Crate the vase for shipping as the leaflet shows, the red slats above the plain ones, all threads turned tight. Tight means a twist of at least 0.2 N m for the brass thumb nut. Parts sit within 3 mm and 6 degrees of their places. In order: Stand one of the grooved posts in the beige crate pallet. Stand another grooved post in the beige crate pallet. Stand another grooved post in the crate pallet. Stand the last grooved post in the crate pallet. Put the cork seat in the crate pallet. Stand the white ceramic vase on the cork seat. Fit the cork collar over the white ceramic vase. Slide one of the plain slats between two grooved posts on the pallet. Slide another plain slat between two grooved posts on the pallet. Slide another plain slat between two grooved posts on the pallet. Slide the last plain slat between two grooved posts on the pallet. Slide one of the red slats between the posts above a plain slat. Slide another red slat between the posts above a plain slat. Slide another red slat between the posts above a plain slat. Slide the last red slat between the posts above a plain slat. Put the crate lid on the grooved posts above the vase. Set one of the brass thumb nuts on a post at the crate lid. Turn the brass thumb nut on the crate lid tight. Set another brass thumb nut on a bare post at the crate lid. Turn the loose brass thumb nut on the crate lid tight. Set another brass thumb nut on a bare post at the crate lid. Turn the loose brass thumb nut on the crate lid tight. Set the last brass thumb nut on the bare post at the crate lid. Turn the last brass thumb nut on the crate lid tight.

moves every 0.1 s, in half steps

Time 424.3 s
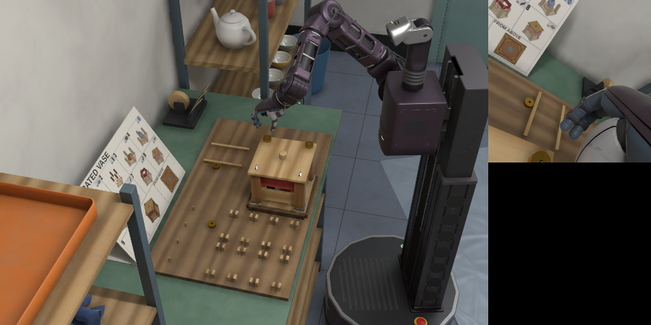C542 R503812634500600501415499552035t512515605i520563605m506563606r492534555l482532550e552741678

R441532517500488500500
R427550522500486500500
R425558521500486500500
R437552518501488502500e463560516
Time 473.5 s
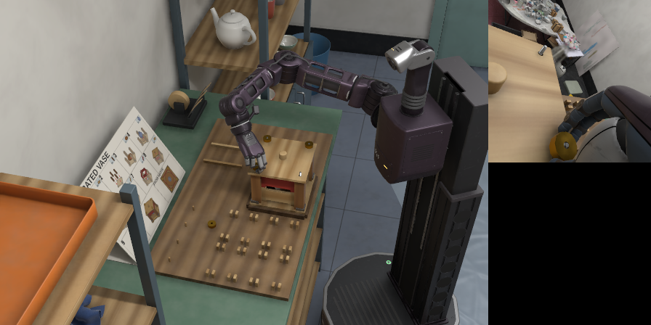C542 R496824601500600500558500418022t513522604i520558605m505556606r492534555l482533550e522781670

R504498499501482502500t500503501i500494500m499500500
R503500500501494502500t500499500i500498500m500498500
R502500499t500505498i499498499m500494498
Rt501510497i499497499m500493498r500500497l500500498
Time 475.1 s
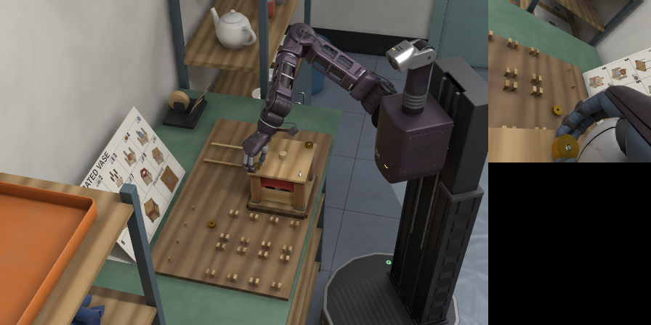C542 R497823601501600501415501447017t508525604i521553605m507557606r491534548l482534544e533762677

R499498498500612503500t510525490m498482492r500501499l500501499
R500498497500618500500e486450400
R502498499500610500500e503432383
R503498500501572502500t514525490r500501499l500501500e511446414
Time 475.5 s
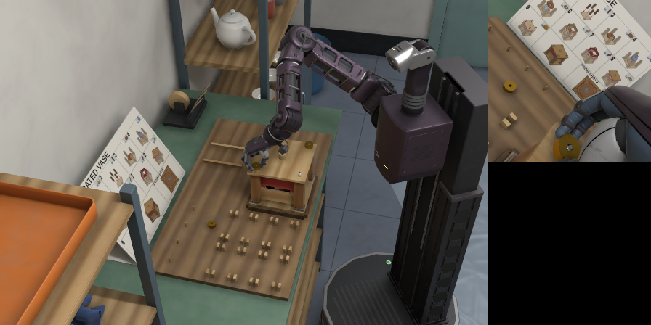C542 R496824600500600501402500521016t505526603i521551604m505557606r492535547l482534543e530753659

R502498503501530502500
R503498505500508500500t517525489m499481491
hold
hold
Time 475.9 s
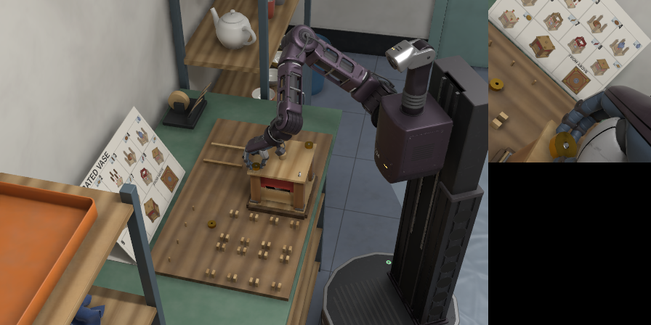C542 R496823601500600501404500527017t510525604i521555605m506555605r492536547l482535543e531750655

R503498493500532500500t513525489i496487496m499485493e511476456
R501498494500558500500e521460422
R503498493501546502500
R502498496500520500500
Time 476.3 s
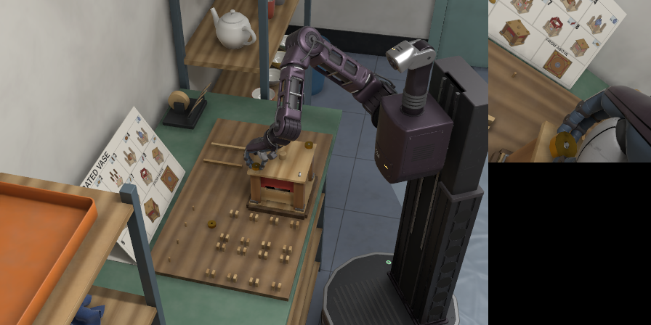C542 R496823601500600501414499552018t510525604i520555605m506555605r492536547l482535543e534745644

hold
R502498496t514526489i498486495
hold
hold
R502498496500532500500e513484456
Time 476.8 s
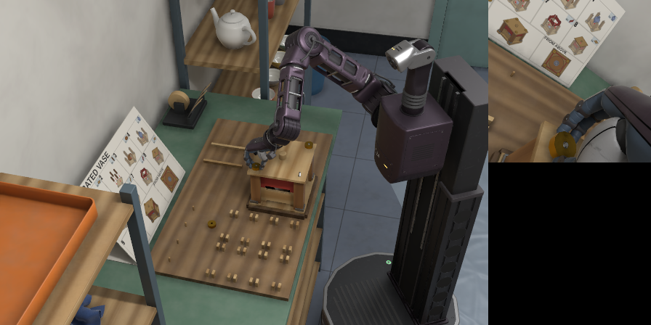C542 R496824601500600501416500554017t510525604i520555605m506555605r492536547l482535543e533745644

R501498494500558500500
R501498494501546502500t515526488
hold
R502498496500506500500
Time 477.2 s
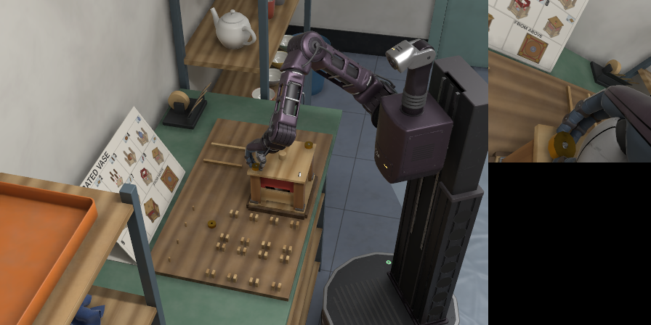C542 R496823601500600501432499573018t510525604i521555605m506555605r492536547l482535543e535744636

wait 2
Rt509514496i498493498m499492497
Rt501500500i500499500m500499500
Rt500498500i500502500m500502500
Rt501496500i500504500m500504500
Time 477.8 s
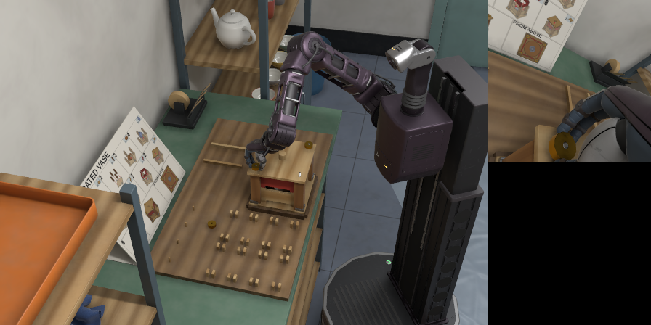C542 R496823601500600501433499574021t508523604i521556605m506557606r492536547l482535543e535744636

Rt502492500i500507500m500507499r500500501l500500501
Rt503493501i499507500m500506500r500497503l500498504
Rt502496501i499503500m500503500r500498505l500499503
Rt502499500r500499503l501499504
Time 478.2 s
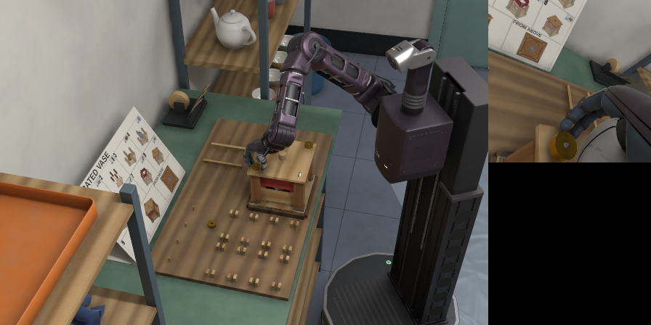C542 R496823600500600501433500574035t511516604i520563605m506564605r492534550l481534546e535744635

R502486499m500499500r500500502l501499503
R502462499t501500500r500500502e517482507
R502448499l500499502e522476511
R503448500r500500502e520478511
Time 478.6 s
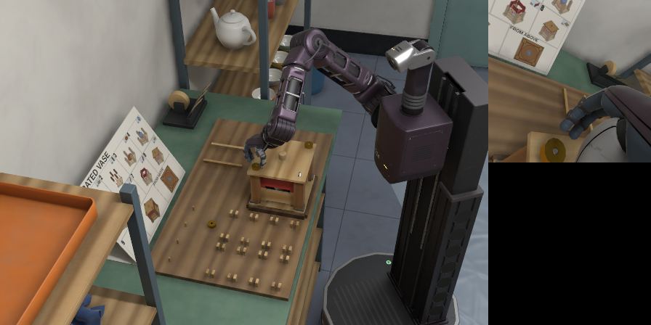C542 R496817601500600501433500574034t512516604i520563605m506563605r492534553l482533549e537741637

R502462499r500500502l500500501
R502480499
Rr500500501
Rr500500501
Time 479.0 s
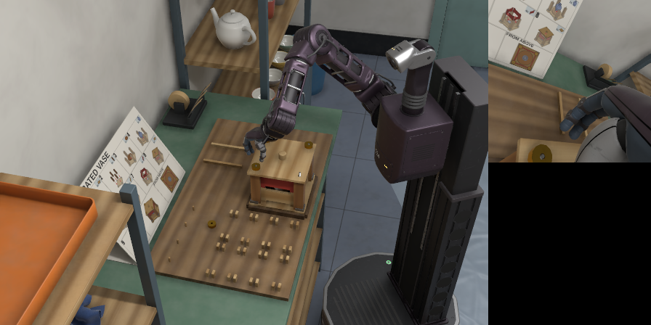C542 R496812601500600501433500574034t513516604i520563605m506563605r492533555l482533550e539739638

R503500498
R502502496500498500500t500499500i500501500m500501500
R494506492500488500500
R484512487500474500500
R472522481500456500500
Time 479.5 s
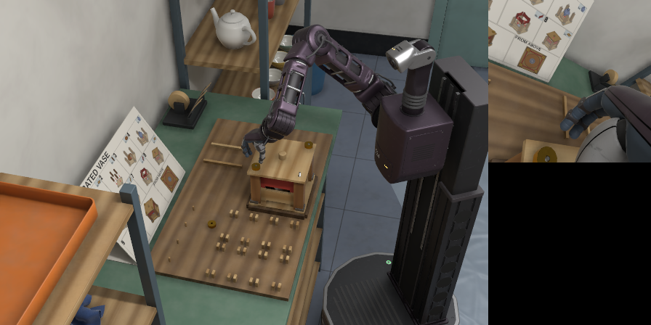C542 R494814599500600501427500568036t512515604i520564605m506564605r492534555l482533550e538740638

R461530476500440500500
R452536470498426501500
R446542465498416501500e452564553
R443544464500410500500e441594569
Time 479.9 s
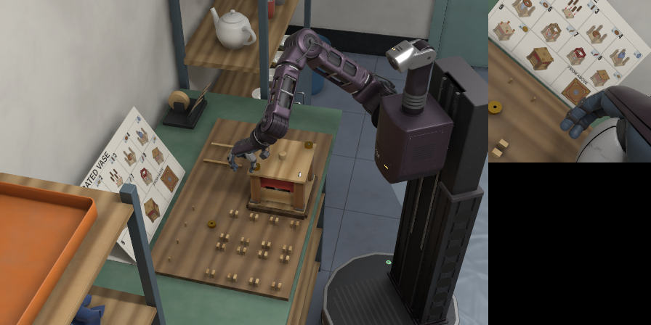C542 R485821593501600501403500524036t512515604i520564605m506564605r492534555l482533550e531748645

R440546467498410501500e449594560
R439548465498410501500
R442548463498412501500
R446548465498414501500
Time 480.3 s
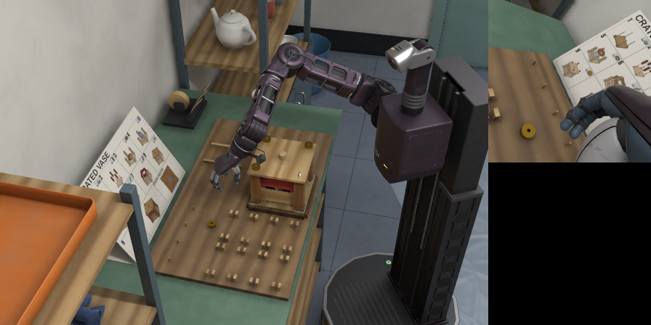C542 R472831586501600502408502462036t512515604i520564605m506564605r492534555l482533550e522766653

R448548468498420501500
R452548473498428501500
R458548475498438501500
R472550481498456501500
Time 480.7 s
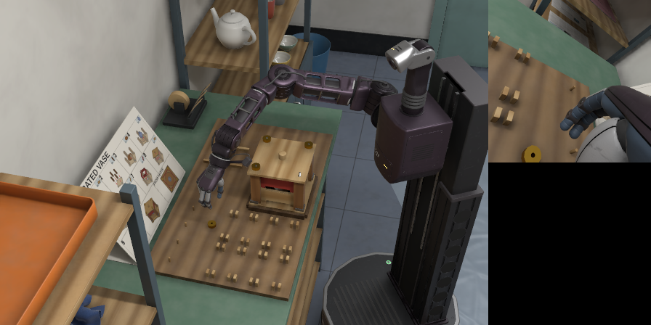C542 R462841581500600502439502421036t512515604i520564605m506564605r492534555l482533550e517784650

R486554488498474501500
R497552495
R502544499
R502528499498500501500
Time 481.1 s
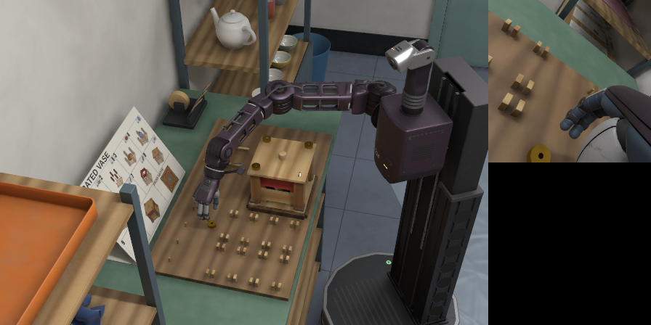C542 R460851580500600501449501414036t512515604i520564605m506564605r492534555l482533550e516794646

hold
hold
hold
hold
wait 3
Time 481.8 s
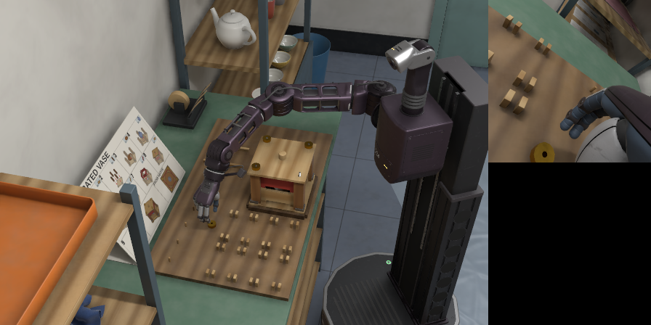C542 R460853579500600500449500414036t512515604i520564605m506564605r492534555l482533550e516795646

R503512498e499500496
R505526497
R503534498
R502534499
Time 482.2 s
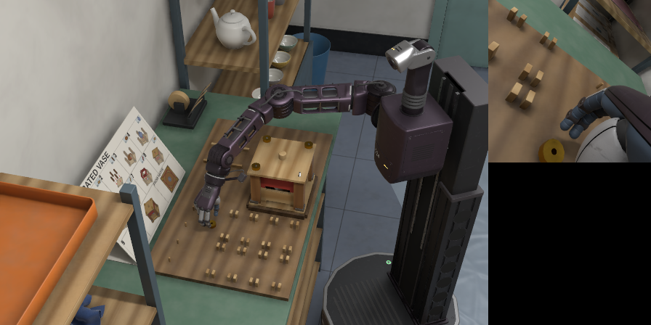C542 R460858579500600500449500414036t512515604i520564605m506564605r492534555l482533550e516796645

R502530499
R503524498500498500500
hold
hold
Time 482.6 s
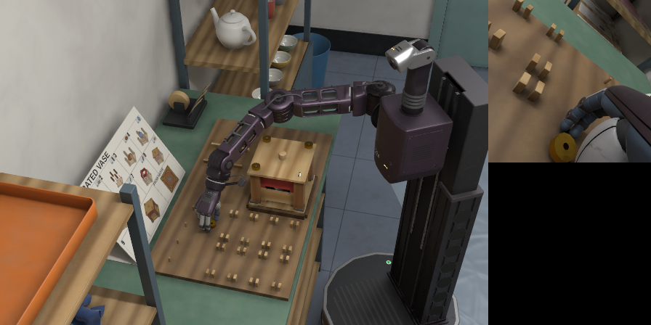C542 R460863579500600500449500414036t512515604i520564605m506564605r492534555l482533550e516800644

R502498499
Rt500512500i500488500m499488500
Rt500504500i500498500m499498500
Rt500503500i500496500m500497500
Rt500501500i500498500m500498500
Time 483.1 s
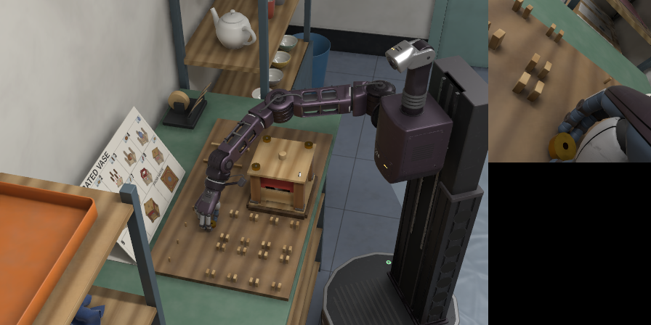C542 R460863579500600500449500414026t512520605i520559606m505559605r492534555l482533550e516800644

Rt501507499i499494499m500494499r500500499
Rt501512497i499492498m500493498r500500498l501500498
Rt501515496i499492498m500493497r500500497
Rl501500498
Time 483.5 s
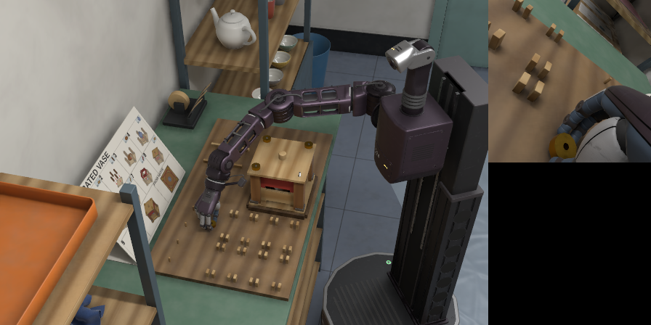C542 R460863579500600500449500414020t513523604i520555605m505556605r492533554l482533548e516800644

Rt501514496i499492498m500493497r500500498l501500498
Rr500500498
Ri499493498r500500498l500500498
Rr500500498l500500498
hold
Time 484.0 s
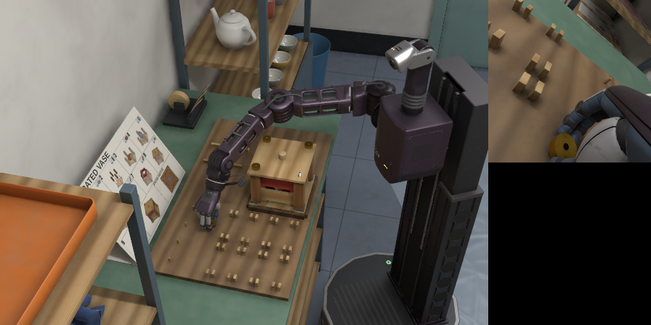C542 R460863579500600500449500414019t512523604i520554605m506555605r492533550l483533545e516800644

R503496498m499493498r500500498l500501498
R503480498
R502460499
R502436499r500501499l500501499
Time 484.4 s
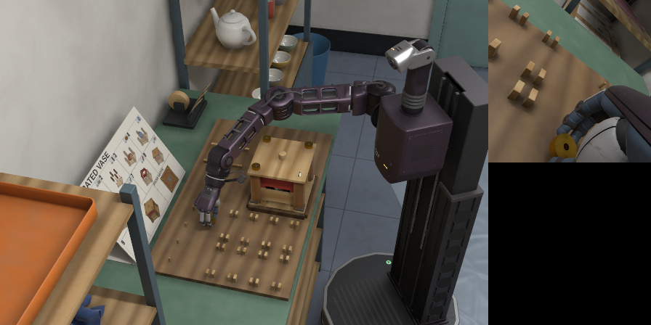C542 R460857579500600500449500414019t512523604i520554605m505555605r492533549l482534544e516798645

R503416500
R503396500e502440510
R502388499t501512497i499494499m500494498r499501499l500501499e505434504
R503388498t501511497i499495499m500495498
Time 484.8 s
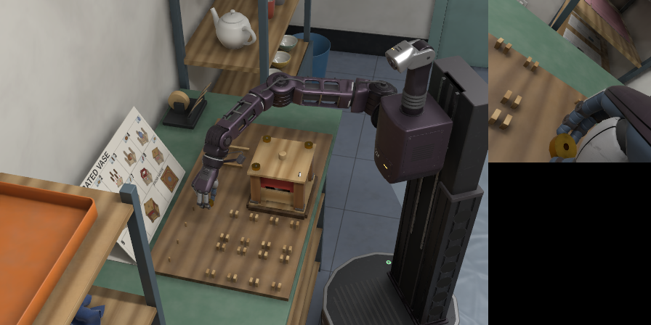C542 R460836579500600500449500414019t512523604i520555606m505555605r492535547l482535543e516786647

R503396498t501510497r500501499
R502420499r500501500
R503446498
R503474498
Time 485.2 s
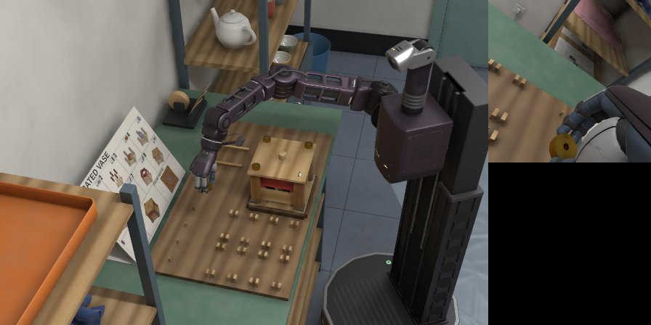C542 R460822579500600500449500414020t512523604i520555606m505555605r492536547l482535542e517779647

hold
hold
hold
B497497502
B488489509
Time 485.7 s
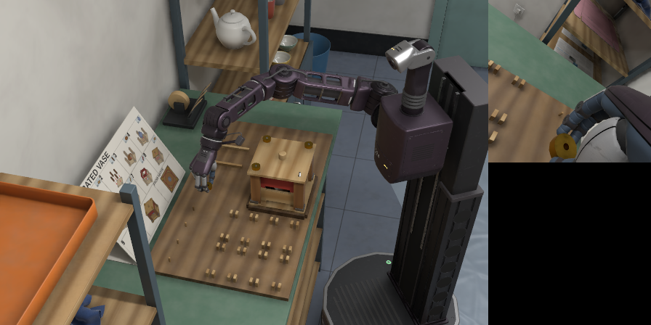C542 R460822579500600500450501414020t512523604i520555606m505555605r492536547l482535542e518778647

B477479518
B467471524
B462466528
B462464529
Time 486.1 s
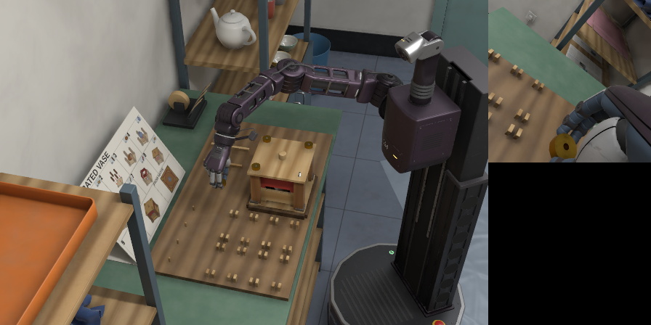C542 R473821583500600500455500410020t512523604i520555606m505555605r492536547l482535542e525778655

B467469525
B475477519
B486488510
hold
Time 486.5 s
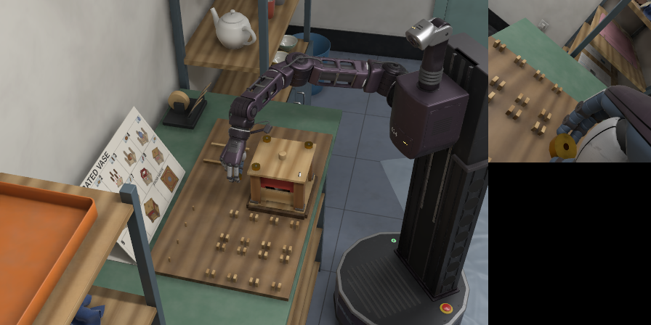C542 R482821588500600500461500408020t512523604i520555606m505555605r492536547l482535542e530778661

hold
hold
hold
hold
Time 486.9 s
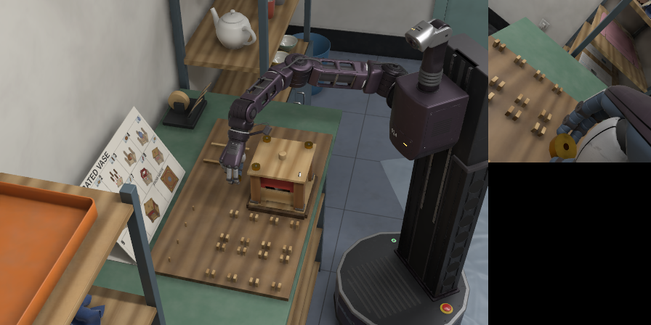C542 R482822587500600500461500408020t512523604i520555606m505555605r492536547l482535542e530778662

hold
hold
R503496498500498500500
R513486501500492500500
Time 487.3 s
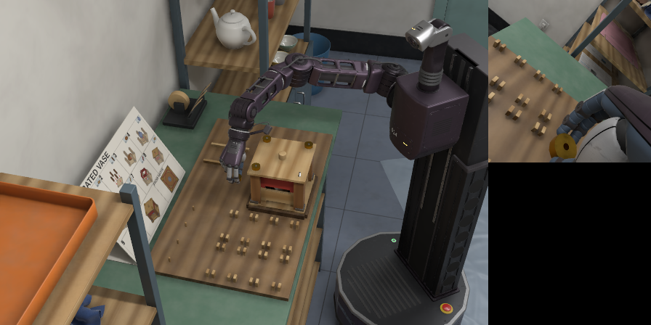C542 R482821587500600500461500408020t512523604i520555606m505555605r492536547l482535542e530778662

R527474503500482500500
R549468504500464500500
R569472505500448500500
R591476507499432498500
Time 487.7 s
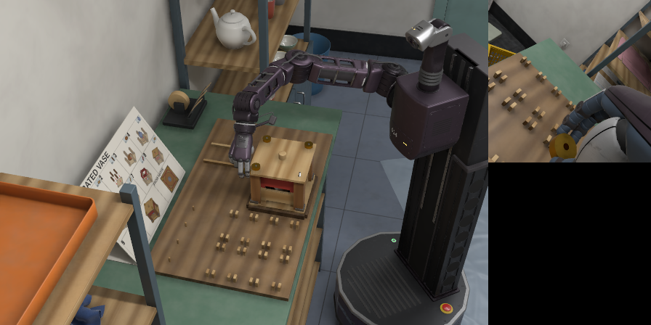C542 R491816588500600500484500401019t512523604i520555606m505555605r492536547l482535542e530778666

R606480509499420498500t501512497i499493498m500494498e498504518
R615480510499412498500t501513497
R615482510500410497500t501514496i499492497m500493497e500498497
R605486510500418497500e503488493
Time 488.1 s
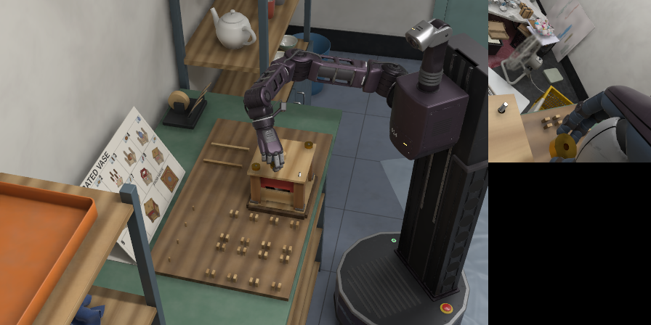C542 R513812590500600499542499409019t512523604i520554605m505555605r492536547l482535542e530778669

R591490507500430497500i499493498e505480489
R572494505500446497500e505482489
R552500505500460497500e502488486
R530510501502478499500e501494492
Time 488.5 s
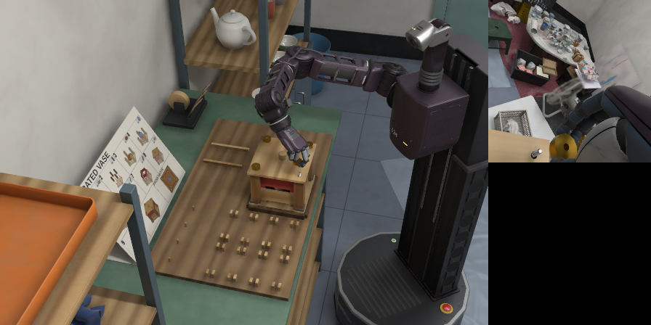C542 R527811592501600500574499433019t512523604i520554605m505555605r492536547l482535542e531774667

R514520500502490499500e502498499
R506516498
hold
hold
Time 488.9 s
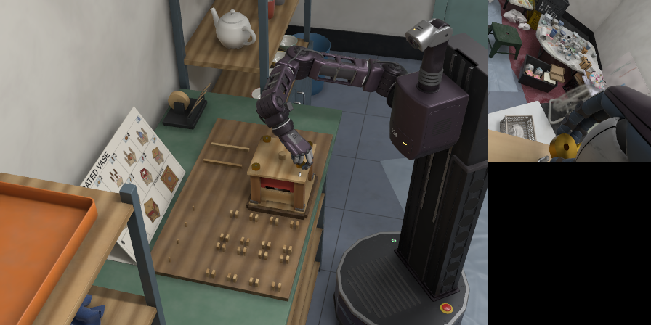C542 R529814592502600500577499436019t512523604i520554605m505555605r492536547l482535542e531774666

hold
R502512499
R502522499500502503500
R502526499
